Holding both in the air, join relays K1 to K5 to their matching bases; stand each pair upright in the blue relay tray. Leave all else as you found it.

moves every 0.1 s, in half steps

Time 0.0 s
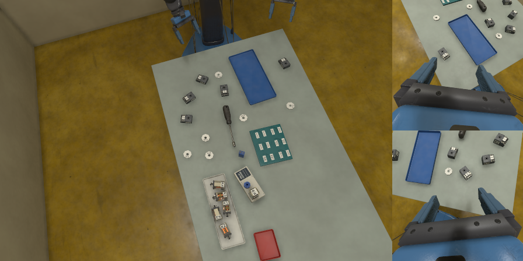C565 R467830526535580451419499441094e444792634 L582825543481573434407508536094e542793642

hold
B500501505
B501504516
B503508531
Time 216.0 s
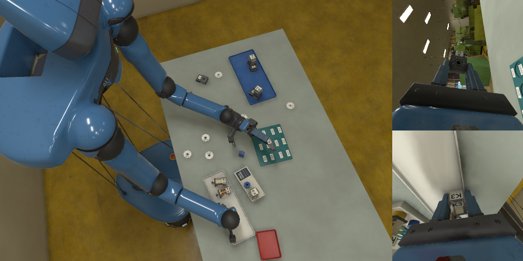C565 R501873308490596524408500460036e436805328 L553830379575484436530595512039e440804438

hold
hold
hold
hold
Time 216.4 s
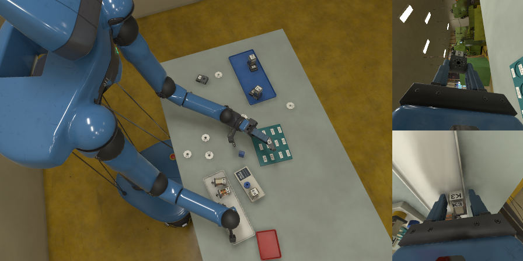C565 R501873308489597524408500460052e436805328 L553831379575484436530595512039e440804438

hold
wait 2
R500492500 L492496514498498498500
R500482498 L485490531496498498500
R502462496 L474484553494496500500
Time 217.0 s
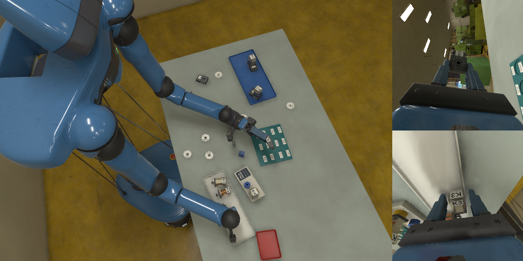C565 R501871308489597523408500460052e435805328 L552830382576483437530595511039e438805439

R502444494 L468480569490496500500
R502438492 L472484559490496498500
R504446492 L481488539494496498500
R504478496 L491494518
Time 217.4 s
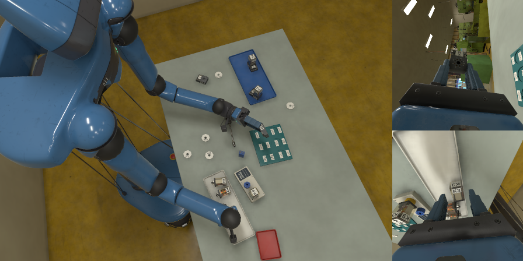C565 R502860306490597523408500460052e436805327 L546827394577480440530595507039e428807443

R500508500
R498512500
R498504500
hold
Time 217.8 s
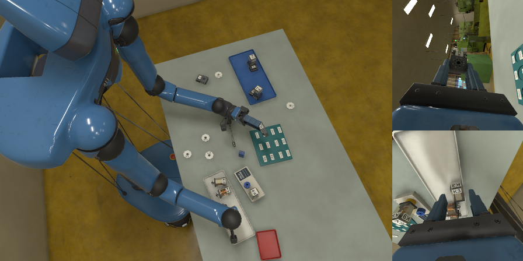C565 R502860306490597523408500460052e436805327 L546826395578479441530595506039e427807443

hold
hold
hold
R500512502
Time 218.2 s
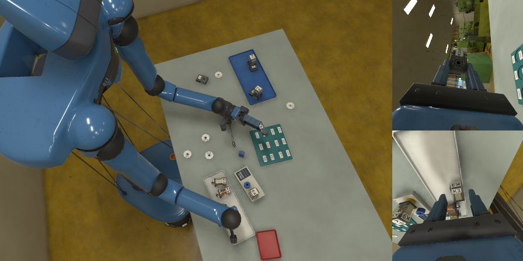C565 R502860306490597523408500460052e436805327 L545826395578479441530595506039e427807443

R500524506502498500500
R500536506
R498544506
R498540506
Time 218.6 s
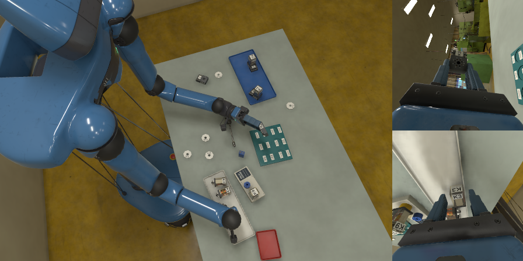C565 R502868307489596524409500460052e436805327 L545826395578479441530595506039e427807443

R498530506
R498520502
R498510502
hold
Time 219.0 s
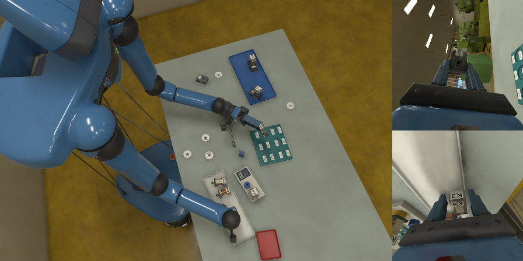C565 R501873308489596524409500460052e436805328 L545826395578479441530595506039e427807443

R500500500
R500500500500500500460
R500500500500500500460
R500500500500500500460
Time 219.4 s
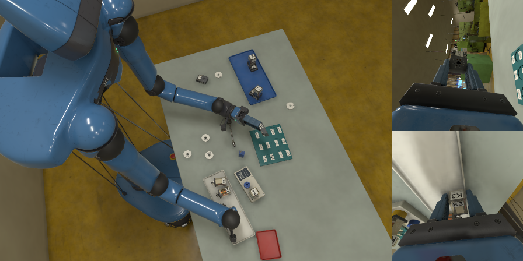C565 R501873308489596524409500460037e436805328 L545826395578479441530595506039e427807443

R500500500500500500460
R500500500500500500463
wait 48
R500500500498500500516
hold
hold
hold
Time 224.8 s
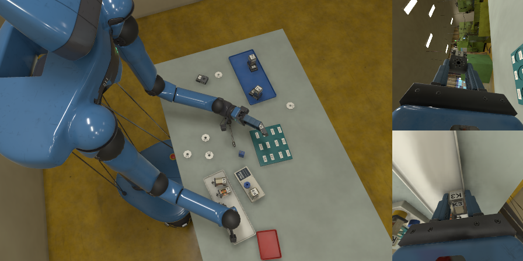C565 R502873308489596524408500460036e436805328 L545826395578479441530595506039e427807443

hold
hold
hold
hold
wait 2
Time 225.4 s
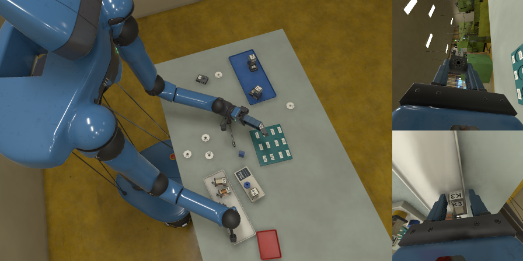C565 R502873308489597524408500460052e436805328 L545826395578479441530595506039e427807443

R498492498 L488504500
R500482498 L476512501502502502500
R502462496 L456520502504502504500
R504444492 L444524504504502504500
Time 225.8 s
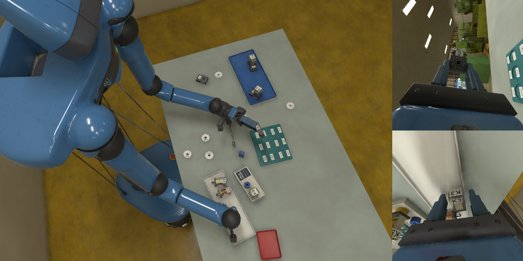C565 R502868308489597524408500460052e436805328 L540829395578482440528596508039e423807444

R502438492 L450522504
R502446494 L468512501502502502500
R502478496 L486506500
R500508500 L498502500
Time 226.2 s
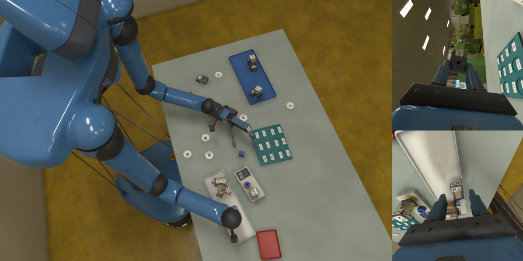C565 R502858306490597523408500460052e436804327 L532832396577484438527596509039e416807445

R500512502
hold
hold
hold
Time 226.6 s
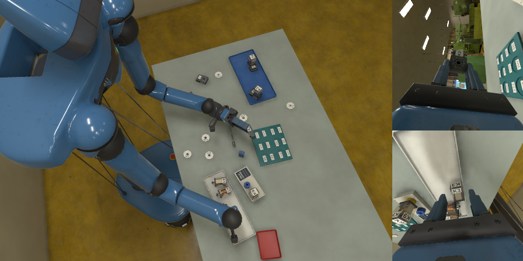C565 R502860306489597524408500460052e436804327 L533832395577484438527596509039e416807445

hold
hold
R500512502
R500524504500498500500
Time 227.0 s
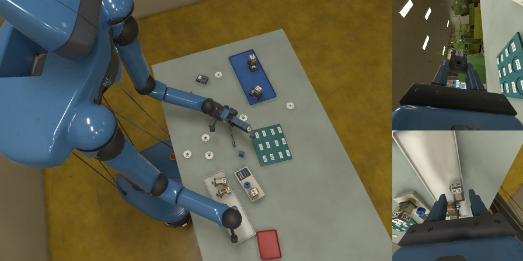C565 R502861307489597524408500460052e436804327 L533832395577484438527596509039e416807445

R500536504
R498544506
R498542506
R498532504
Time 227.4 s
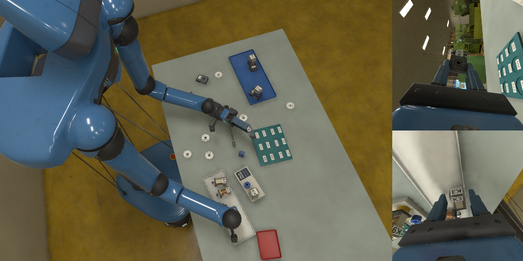C565 R502870308489597524409500459052e437804327 L533832395577484438527596509039e416807445

R498518502
R498510502
hold
hold
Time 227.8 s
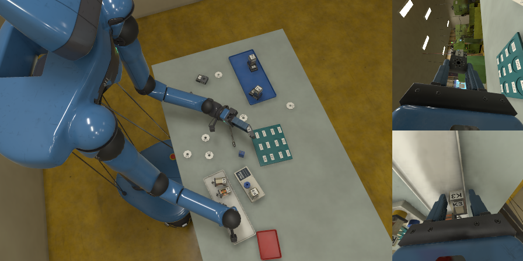C565 R502873308489597524409500459052e436804328 L533832395577484438527596509039e416807445

R500500500500500498460
R500500500500500498460
R500498500500500500460
hold
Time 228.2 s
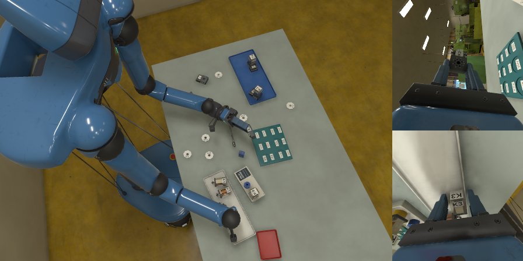C565 R502873308490597524409500459041e436805328 L533832395577484438527596509039e416807445

R500500500500500500460
hold
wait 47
R500500500500498500516
hold
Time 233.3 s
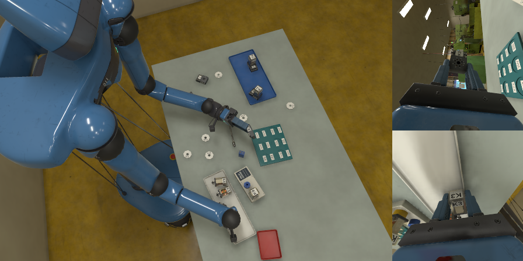C565 R502873308490597524409501459036e436805328 L532832396577484438527596509039e416807445

hold
hold
R500500500
hold
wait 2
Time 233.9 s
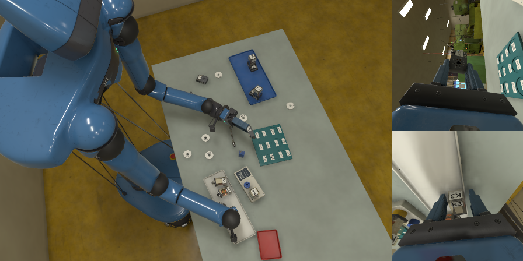C565 R502873308490597524409500459052e436805328 L533832395577484438527596509039e416807445

R502496500
R502494500
R502492500
R502492500
